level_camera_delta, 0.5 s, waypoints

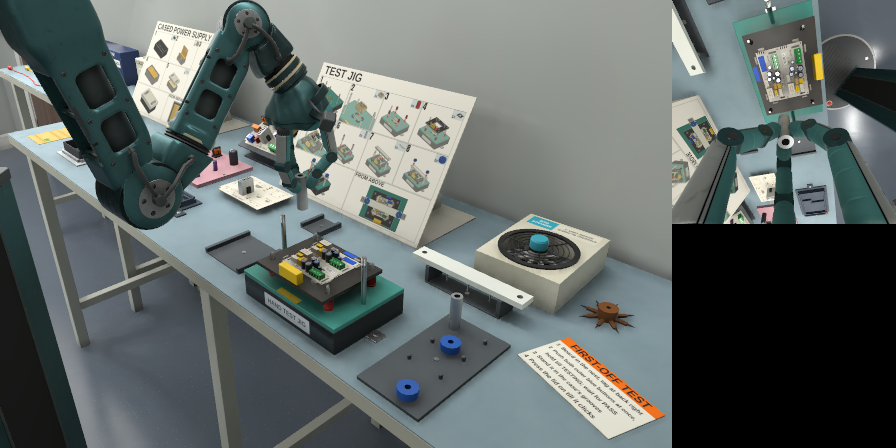R -58 369 851, 1 100 -1, -100 1 0, 11, tips 0 -13 151, 13 7 152, -12 7 151. Base. Camera 567, 0 46 89, 100 1 0

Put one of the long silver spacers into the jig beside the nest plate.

R468509520500492501489t500514492i479488486m520489487 B500500500
